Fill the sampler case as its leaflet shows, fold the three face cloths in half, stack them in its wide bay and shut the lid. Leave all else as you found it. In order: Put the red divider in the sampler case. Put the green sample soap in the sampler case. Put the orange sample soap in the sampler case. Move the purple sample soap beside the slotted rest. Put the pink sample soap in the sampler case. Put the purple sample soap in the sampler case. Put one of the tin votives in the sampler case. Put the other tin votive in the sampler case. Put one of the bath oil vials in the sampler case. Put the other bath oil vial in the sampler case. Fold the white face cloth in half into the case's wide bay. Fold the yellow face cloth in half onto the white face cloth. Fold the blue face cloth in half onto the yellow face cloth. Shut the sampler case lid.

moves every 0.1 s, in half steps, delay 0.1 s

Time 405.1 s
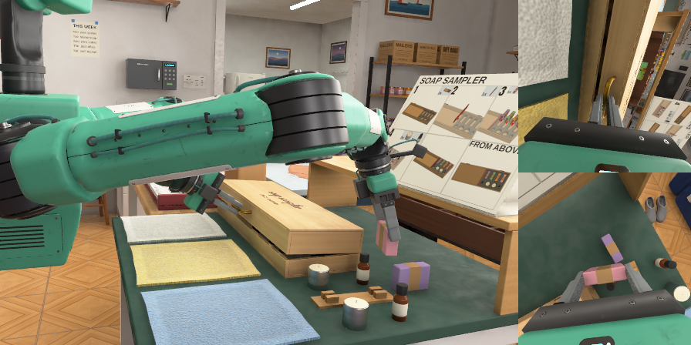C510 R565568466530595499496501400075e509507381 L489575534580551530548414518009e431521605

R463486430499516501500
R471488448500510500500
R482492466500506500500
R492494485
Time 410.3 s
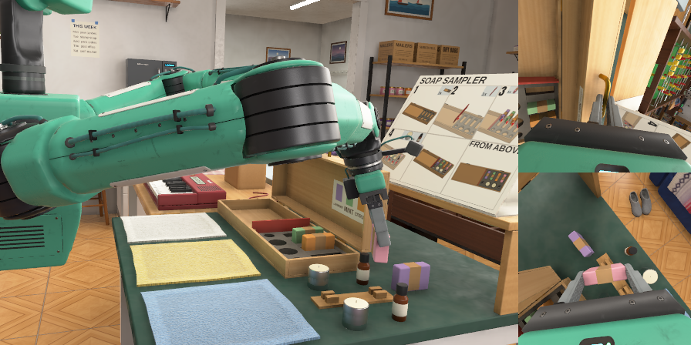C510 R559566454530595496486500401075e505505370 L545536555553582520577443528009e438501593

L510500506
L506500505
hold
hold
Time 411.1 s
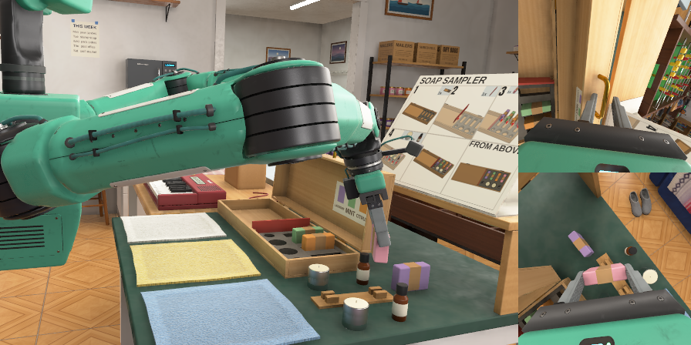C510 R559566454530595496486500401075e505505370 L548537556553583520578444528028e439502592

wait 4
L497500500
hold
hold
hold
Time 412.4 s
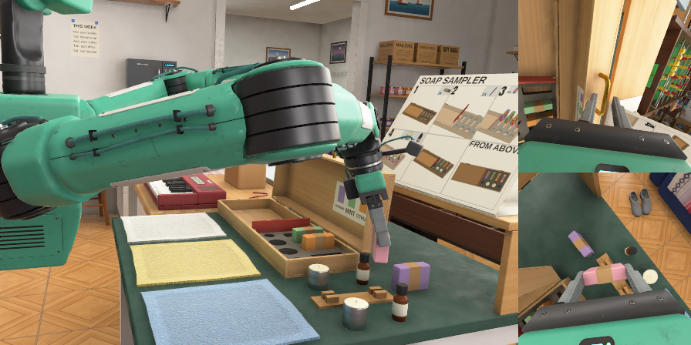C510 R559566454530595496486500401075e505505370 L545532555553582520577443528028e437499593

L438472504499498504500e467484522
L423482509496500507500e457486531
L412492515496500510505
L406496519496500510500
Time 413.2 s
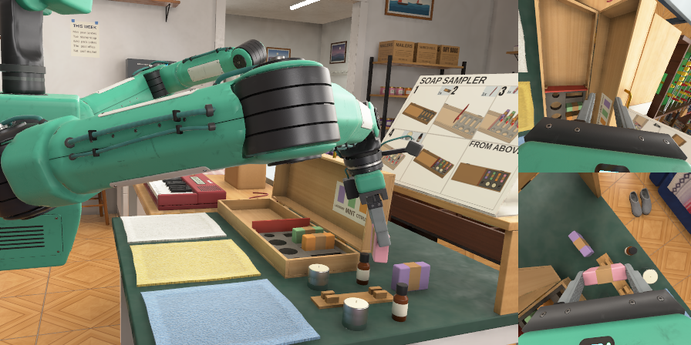C510 R559566454530595496486500401075e505505370 L511527559544588516583453531041e414497608

L408514520495500512500e440510532
L411524523495500512500e442520532
L412532524495500514500
L412536524495500514500
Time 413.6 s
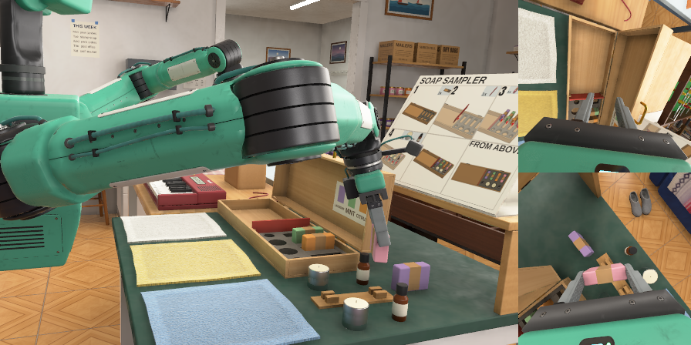C510 R559566454530595496486500401075e505505370 L492531564537592514586460532041e401501615

L414538522495500514503
L415538524495500514500
L415538524495500514500
L415538524495500514500
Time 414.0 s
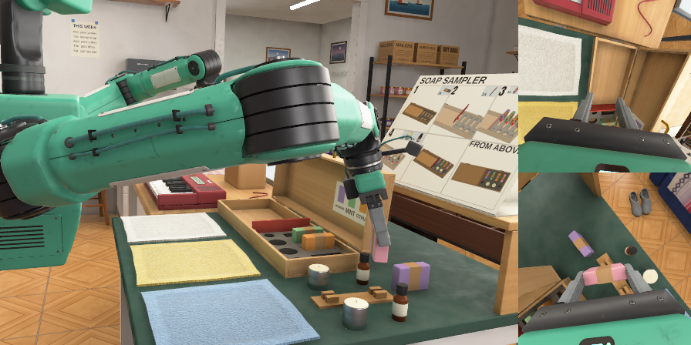C510 R559566454530595496486500401075e505505370 L474539569528596510590471533044e387508621

L415538524495500514500e431528514
L414538522495500514500
L414536522497500513504
L415536524495500514500
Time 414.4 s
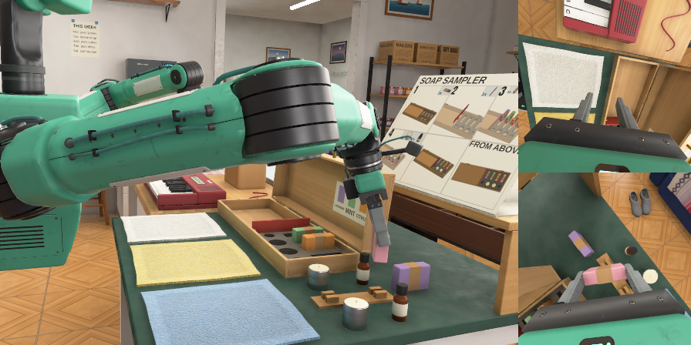C510 R559566454530595496486500401075e505505370 L456548573518598506592481534044e370515623

L415536524495500514500
L414536522495500514500
L416536522497500513500
L421534521497500513500
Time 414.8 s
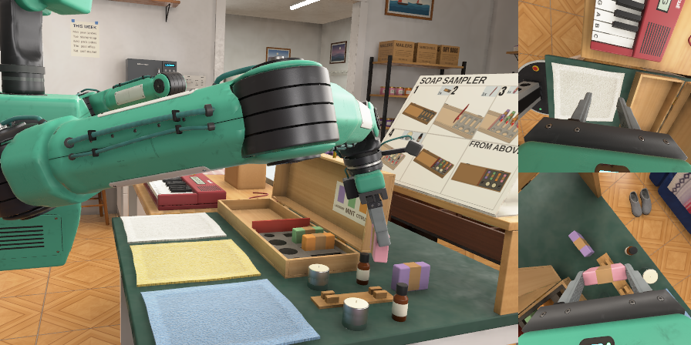C510 R559566454530595496486500401075e505505370 L437556578508600503593491535048e353524623

L425530519497500513503
L444522515496500510500
L464514508
L485506502500500503500
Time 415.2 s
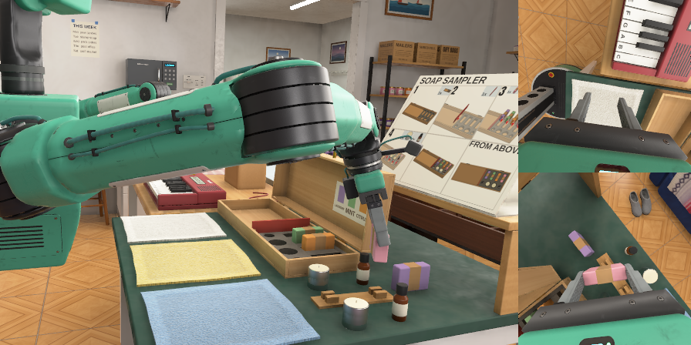C510 R559566454530595496486500401075e505505370 L423562582501600500594499534051e341529620

L494500500
hold
hold
hold
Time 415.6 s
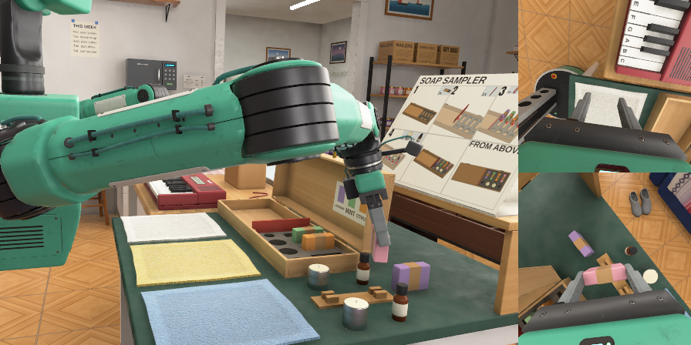C510 R559566454530595496486500401075e505505371 L422562582500600500594500535051e340530620

hold
hold
hold
L500498497
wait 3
R495498503500506500500
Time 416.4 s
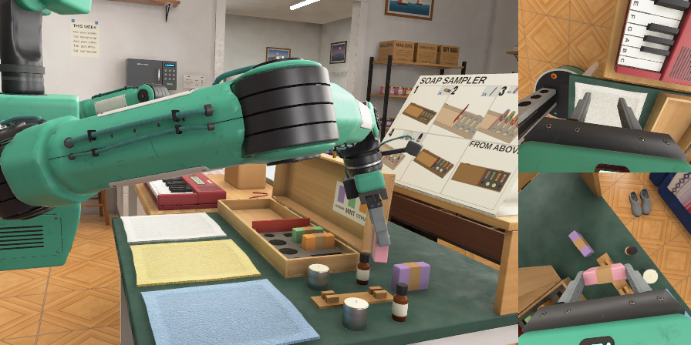C510 R559566454530595496486500401075e505505371 L423562582500600500594500535051e341530620

R492500509500512500500
R487502518500520500500
R480502525500528500500
R476502530500534500500
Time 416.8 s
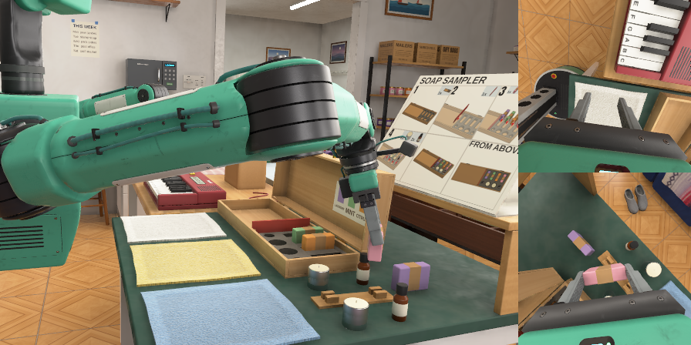C510 R556567458529595492472500404075e507504375 L423562582500600500594500535051e341530620

R475502531501536501500
R475504531501536501500
R475504534500536500500
R475504531500536500500
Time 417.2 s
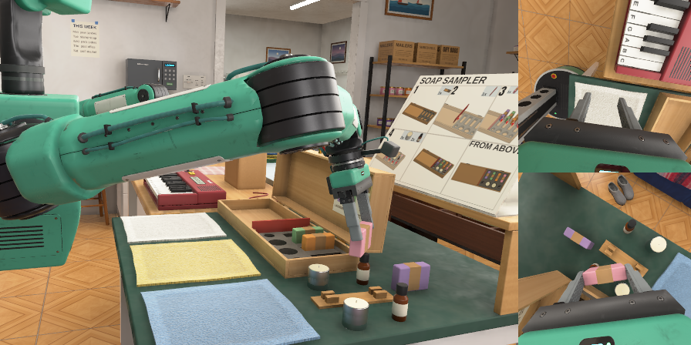C510 R551568465525596484447500415075e509503385 L423562582500600500594500535051e341530620

R475502531500536500500
R475502531500536500500
R475504534501536499500e506492551
R475506537503536500500
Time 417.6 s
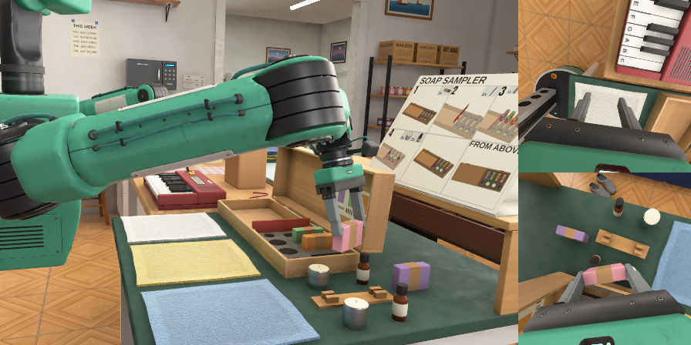C510 R546569472520595478426500433075e511502395 L423562582500600500594500535051e341530620

R478508540501534501500
R484512545500532500500
R488516550500530500500
R491518553500526500500
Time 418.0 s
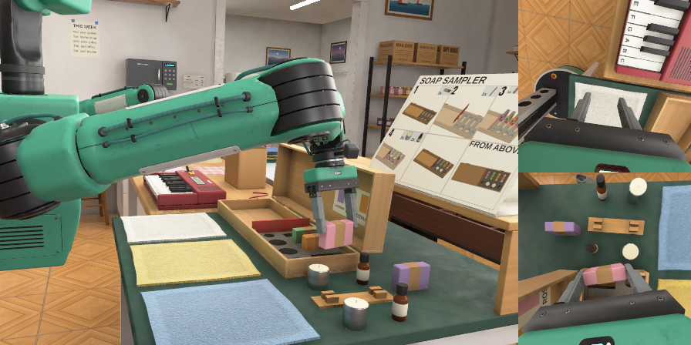C510 R542572482514595474412500453075e512503407 L423562582500600500594500535051e341530620

R493522550501522499500
R495524539501518499500
R497524521503510500500
R498518509501504501500
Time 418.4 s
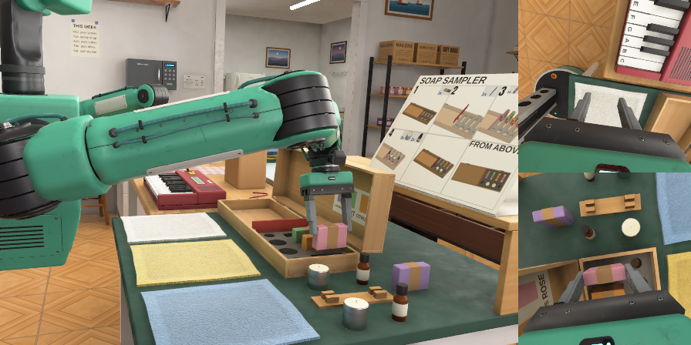C510 R541578491511596473406500465075e513507417 L423563582500600500594500535051e341530620

R499512501
hold
hold
hold
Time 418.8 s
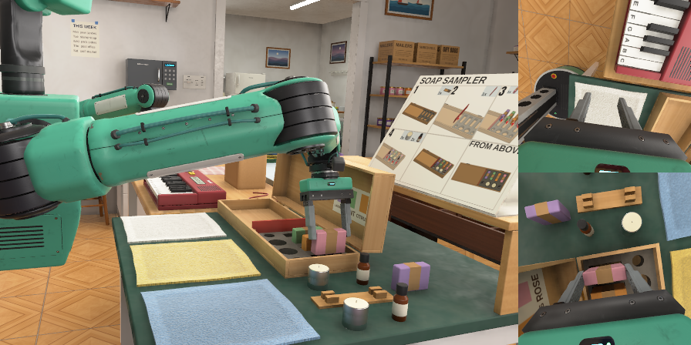C510 R541579491510596473406500465075e513508417 L423562582500600500594500535051e341530620

hold
hold
R498498496
R500498494
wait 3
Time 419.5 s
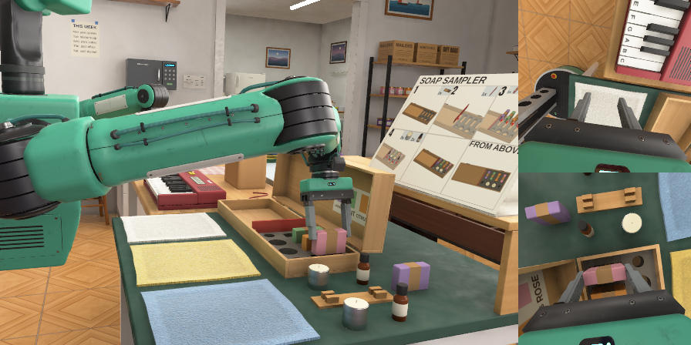C510 R541579491510596473406500465075e513508417 L423562582500600500594500535051e341530620

R499500499
R499504499
R499510499
R499514499
R500516497
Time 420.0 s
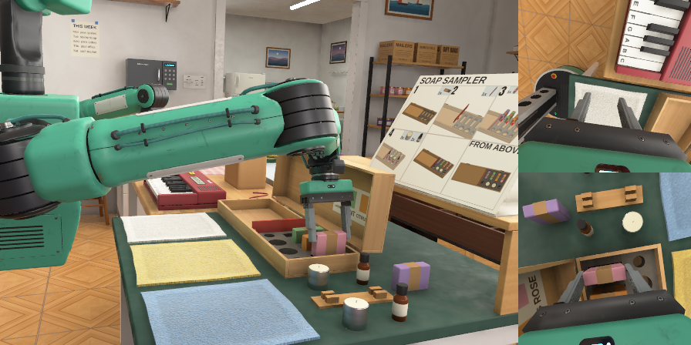C510 R541582491510596473406500465075e513509417 L423562582500600500594500535051e341530620

R500516497
R500514497
R499512499
R497510497
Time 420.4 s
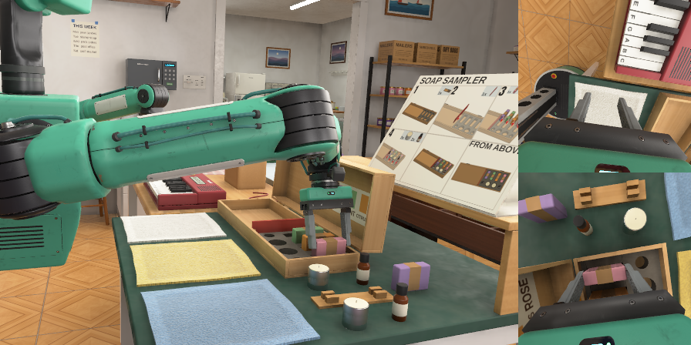C510 R541586491510596473406500465075e513511418 L423562582500600500594500535051e341530620

R498508496
R500504497
hold
hold
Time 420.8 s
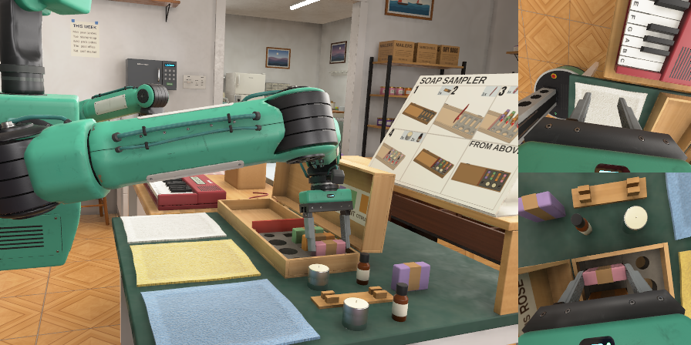C510 R541586491510596472406500465075e514512418 L422562582500600500594500535051e341530620

R500502497500500500510
R500502497500500500506
hold
hold
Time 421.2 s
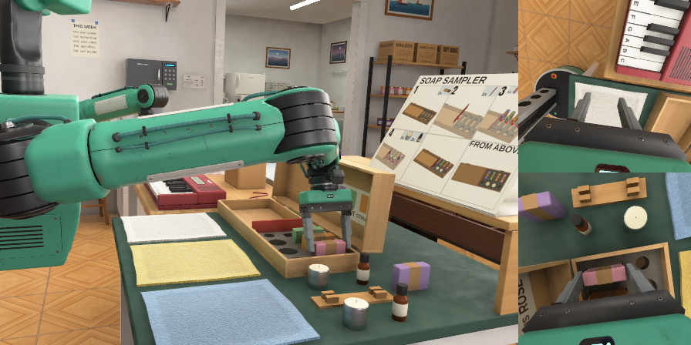C510 R541587491510596472406500465081e514512418 L423563582500600500594500535051e341530620

hold
hold
R497490497
R497478497
R496462499
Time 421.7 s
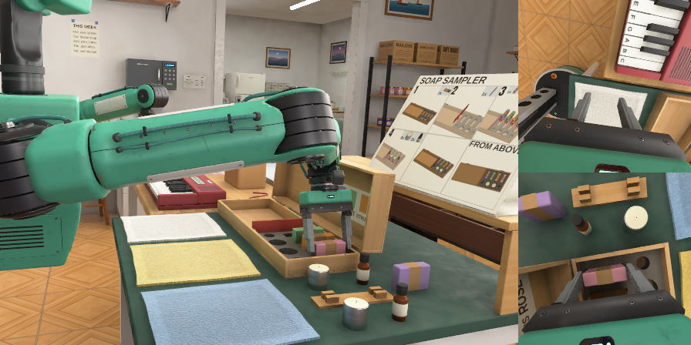C510 R541585491510596472406500465081e513511418 L423562582500600500594500535051e341530620

R496450496500498500500
R498450490501492499500
R500460482501484499497
R504472471500476500500
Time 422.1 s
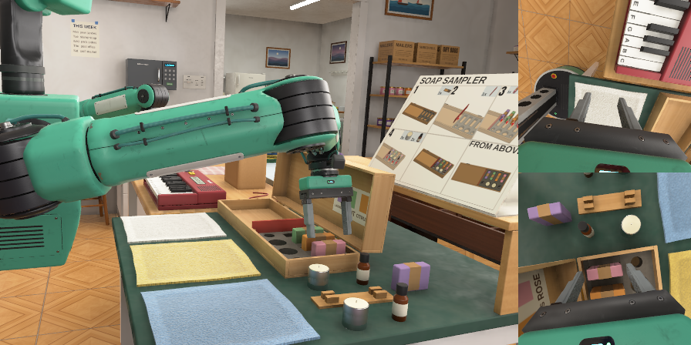C510 R541576490512596473408501461081e513506414 L422562582500600500594500535051e341530620

R506482466499470501496e496484465
R506488463500466500500
R507488461500464500500
R507488461500464500500
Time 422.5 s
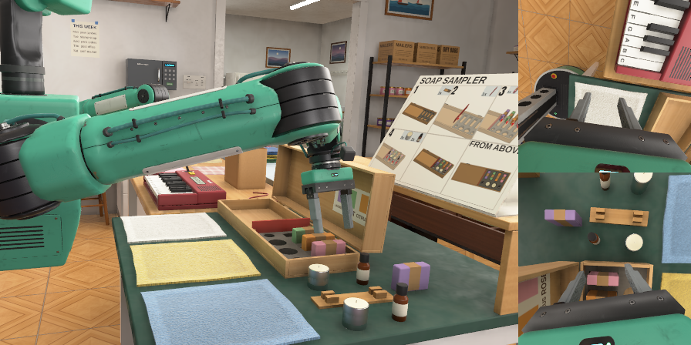C510 R543572482518596477421500438074e512503405 L423562582500600500594500535051e341530620

R509488463500466500495
R509488465500466500500
R512490465499464499497
R516494466499464499500
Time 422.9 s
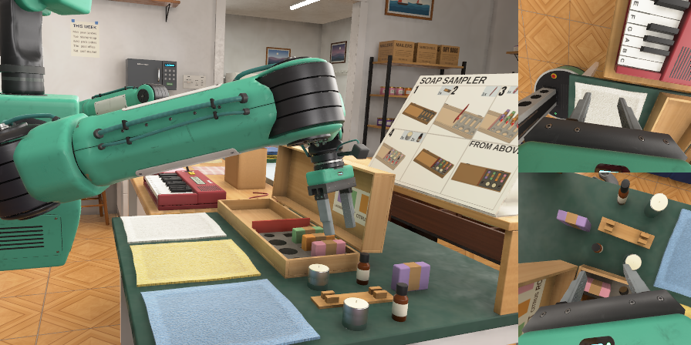C510 R545570475524596482441500420066e511503394 L423562582500600500594500535051e341530620

R519498469500466500496
R521500470500466500500
R525500472500466500497
R525498472500466500500
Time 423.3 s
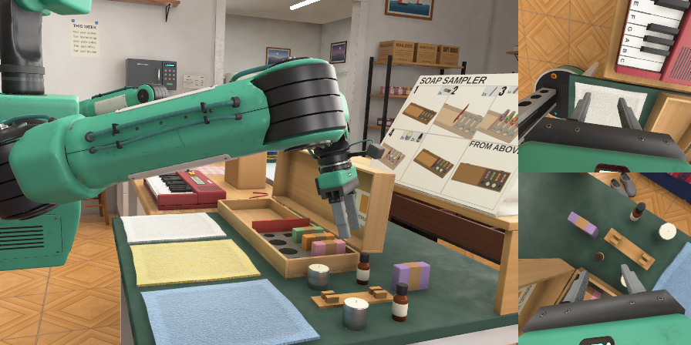C510 R549570469527595488460500408059e510505386 L423562582500600500594500535051e341530620

R522498472500466500496
R522500472500464500500e492506466
R524500473501464499497
R524498473501466499500
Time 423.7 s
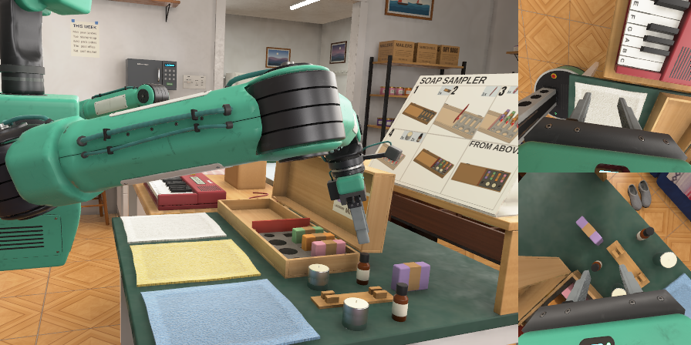C510 R555570464529596496486500401052e508506377 L423562582500600500594500535051e341529620

R524500476500466500497
R529504483500468500500
R535510494500470500500
R546516506499472499500
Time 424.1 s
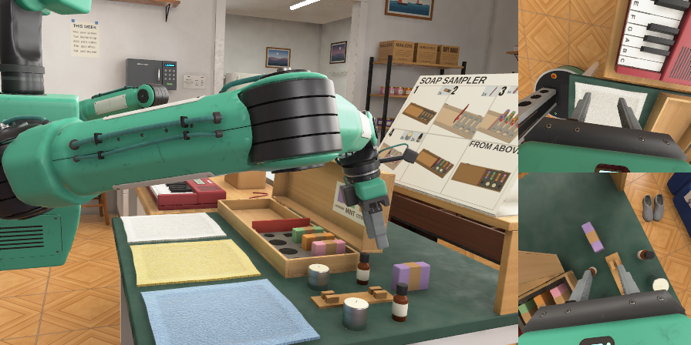C510 R561571460529596503510500401049e507509373 L423562582500600500594500535051e341529620

R552520517499474499497
R552520519501476499500
R546518517501478499500
R535512512500484500500
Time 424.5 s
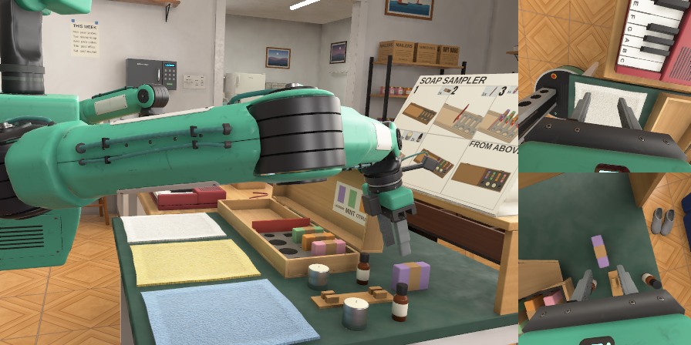C510 R573576464528596509531500405046e510514379 L423562582500600500594500535051e341529620

R522506509500490500500
R510502504
hold
hold
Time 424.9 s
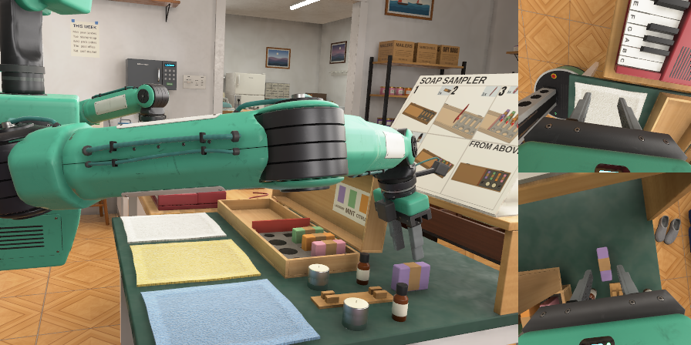C510 R576577465527596511536500407046e511515381 L423562582500600500594500535051e341529620

hold
R501504499
R504514501500500500497
R509526502
R510534504e505510515
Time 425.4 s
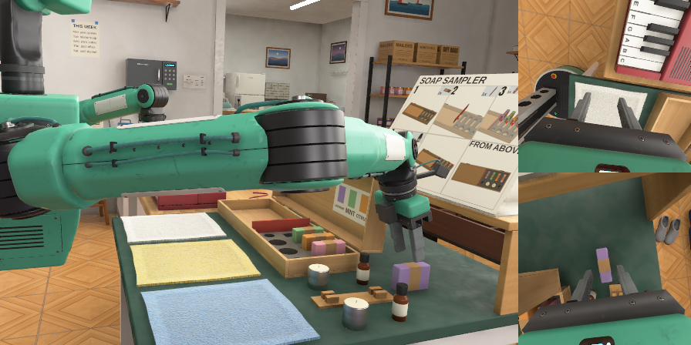C510 R577580466527596511536500407043e512517382 L423562582500600500594500535051e341529620

R510534504
R507530504501500499497
R504522501
R501514499
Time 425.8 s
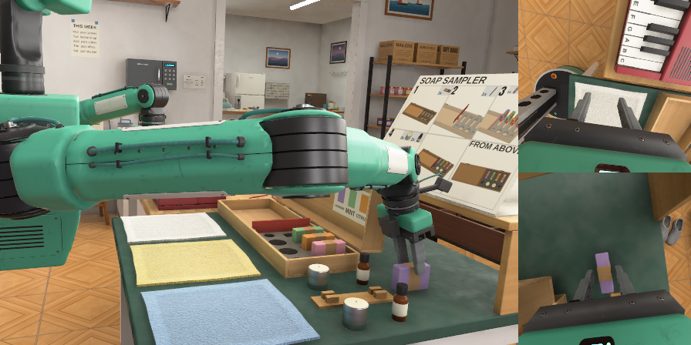C510 R579588467528595511536500407040e512519384 L423562582500600500594500535051e341530620

hold
hold
hold
R500498497500500500495
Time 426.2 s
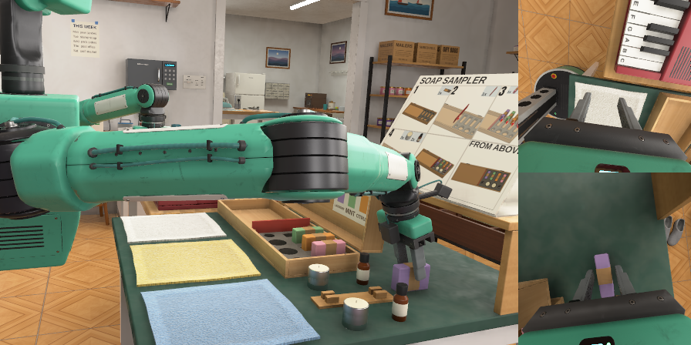C510 R579588467528595511536500407040e513519384 L423562582500600500594500535051e341530620

hold
R499498499500500500495
R499498499500500500495
hold
